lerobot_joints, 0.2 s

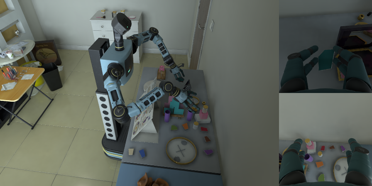R joints 51 60 -41 115 -133 64 -53, 607 -247 1085, 81 15 -57, 18 -98 0, 112, tips 19 -66 131, 19 66 131, -19 66 131, -19 -66 131. L joints 85 70 -112 121 -143 52 -16, 505 271 877, 59 0 -81, 0 -100 0, 36, tips 19 26 131, 19 -26 131, -19 -27 132, -19 28 131. Torso joints 705. Base. Camera 517 -1145 1926, -21 72 -66, 97 25 -3
{"right_j1.pos": 51.3, "right_j2.pos": 59.8, "right_j3.pos": -41.4, "right_j4.pos": 114.8, "right_j5.pos": -133.1, "right_j6.pos": 63.6, "right_j7.pos": -53.3, "right_grip.pos": 100, "right_thumb_x.pos": 18.6, "right_thumb_y.pos": -65.9, "right_thumb_z.pos": 131.1, "right_index_x.pos": 18.6, "right_index_y.pos": 65.7, "right_index_z.pos": 131.2, "right_middle_x.pos": -18.6, "right_middle_y.pos": 65.7, "right_middle_z.pos": 131.2, "right_ring_x.pos": -18.6, "right_ring_y.pos": -65.8, "right_ring_z.pos": 131.2, "left_j1.pos": 85.2, "left_j2.pos": 69.8, "left_j3.pos": -111.6, "left_j4.pos": 121.1, "left_j5.pos": -143.2, "left_j6.pos": 52.4, "left_j7.pos": -16.1, "left_grip.pos": 32, "left_thumb_x.pos": 18.6, "left_thumb_y.pos": 26.3, "left_thumb_z.pos": 131.2, "left_index_x.pos": 18.6, "left_index_y.pos": -25.8, "left_index_z.pos": 130.7, "left_middle_x.pos": -18.6, "left_middle_y.pos": -27.4, "left_middle_z.pos": 131.7, "left_ring_x.pos": -18.6, "left_ring_y.pos": 27.9, "left_ring_z.pos": 131.2, "t1.pos": 705.2, "forward.pos": 0.0, "left.pos": 0.0, "turn_left.pos": 0.0}

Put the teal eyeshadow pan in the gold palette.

{"right_j1.pos": 51.3, "right_j2.pos": 59.8, "right_j3.pos": -41.4, "right_j4.pos": 114.8, "right_j5.pos": -133.0, "right_j6.pos": 63.6, "right_j7.pos": -53.3, "right_grip.pos": 100, "right_thumb_x.pos": 18.6, "right_thumb_y.pos": -65.8, "right_thumb_z.pos": 131.2, "right_index_x.pos": 18.6, "right_index_y.pos": 65.7, "right_index_z.pos": 131.2, "right_middle_x.pos": -18.6, "right_middle_y.pos": 65.7, "right_middle_z.pos": 131.2, "right_ring_x.pos": -18.6, "right_ring_y.pos": -65.7, "right_ring_z.pos": 131.2, "left_j1.pos": 79.9, "left_j2.pos": 60.2, "left_j3.pos": -110.7, "left_j4.pos": 120.0, "left_j5.pos": -149.9, "left_j6.pos": 59.0, "left_j7.pos": -3.7, "left_grip.pos": 33, "left_thumb_x.pos": 18.6, "left_thumb_y.pos": 26.0, "left_thumb_z.pos": 130.8, "left_index_x.pos": 18.6, "left_index_y.pos": -26.4, "left_index_z.pos": 130.5, "left_middle_x.pos": -18.6, "left_middle_y.pos": -24.0, "left_middle_z.pos": 131.3, "left_ring_x.pos": -18.6, "left_ring_y.pos": 24.0, "left_ring_z.pos": 130.2, "t1.pos": 705.2, "forward.pos": -0.2, "left.pos": 0.1, "turn_left.pos": 0.0}
